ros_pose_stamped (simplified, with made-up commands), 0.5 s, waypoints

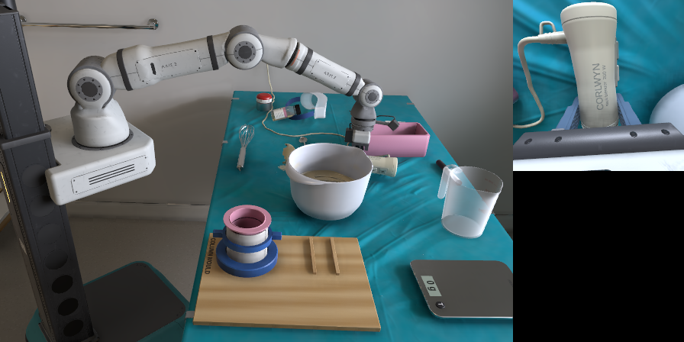R 646 -438 36, -9 -6 -99, -79 -60 11, 52. Base. Camera -372 -1160 701, 57 66 -49, 76 -65 2
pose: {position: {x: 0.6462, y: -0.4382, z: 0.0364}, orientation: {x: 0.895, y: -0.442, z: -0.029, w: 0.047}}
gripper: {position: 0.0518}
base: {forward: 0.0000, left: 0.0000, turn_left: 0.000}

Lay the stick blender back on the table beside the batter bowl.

pose: {position: {x: 0.6447, y: -0.4390, z: 0.0225}, orientation: {x: 0.895, y: -0.442, z: -0.029, w: 0.047}}
gripper: {position: 0.0419}
base: {forward: 0.0001, left: 0.0000, turn_left: 0.000}
